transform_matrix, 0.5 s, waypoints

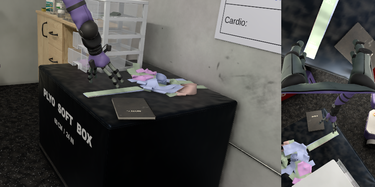R 493 418 684, 23 37 -90, 93 -36 9, 126, tips 18 -74 146, 18 74 147, -18 74 146, -18 -74 146. Camera 838 -770 1068, -15 93 -33, 98 19 10
matrix: 0.289 0.930 0.227 0.493 0.858 -0.357 0.369 0.418 0.424 0.088 -0.901 0.684; gripper: 0.126; thumb: 0.018 -0.074 0.146; index: 0.018 0.074 0.147; middle: -0.018 0.074 0.146; ring: -0.018 -0.074 0.146

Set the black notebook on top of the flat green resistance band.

matrix: -0.156 0.987 0.047 0.585 0.978 0.148 0.148 0.371 0.139 0.069 -0.988 0.684; ring: -0.018 -0.075 0.146
